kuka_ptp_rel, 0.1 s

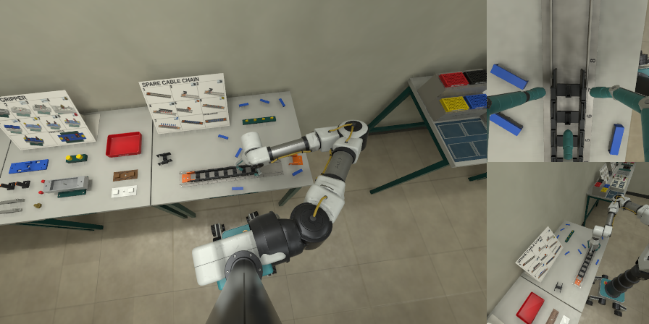R joints 76 54 -105 137 65 -80 -56, 380 -161 43, -1 -1 -100, -79 61 0, 75, tips 0 -44 199, 38 22 200, -39 23 199. Torso joints 446. Base. Camera 33 -24 1095, 35 -10 -93, -28 -96 0

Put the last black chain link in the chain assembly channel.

PTP_REL {A1 0.69, A2 0.22, A3 0.72, A4 0.43, A5 1.21, A6 -0.59, A7 -0.08}
GRIP(74.5)
